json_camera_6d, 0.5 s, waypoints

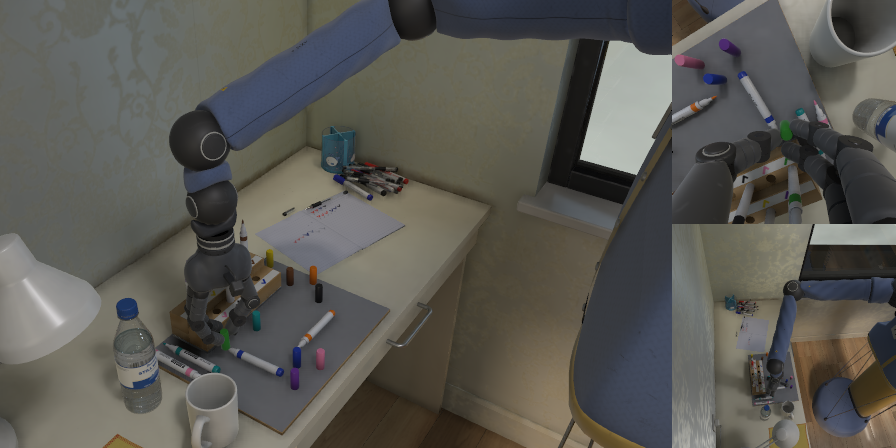R -196 180 1215, -2 83 56, -89 25 -39, 3, tips 0 -14 176, 15 16 178, -15 8 177. Base. Camera 922, 3 -83 -56
{"arm": {"position": [-0.196, 0.180, 1.215], "rotation": [0.464, 0.509, -0.725, -0.885, 0.246, -0.395], "gripper": 0.003, "thumb": [0.000, -0.014, 0.176], "index": [0.015, 0.016, 0.178], "middle": [-0.015, 0.008, 0.177]}, "base": [0.000, 0.000, 0.000]}

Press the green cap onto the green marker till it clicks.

{"arm": {"position": [-0.199, 0.161, 1.208], "rotation": [0.488, 0.495, -0.719, -0.873, 0.250, -0.420], "gripper": 0.000, "thumb": [0.000, -0.005, 0.172], "index": [0.015, 0.004, 0.174], "middle": [-0.015, 0.003, 0.175]}, "base": [0.000, 0.000, 0.000]}
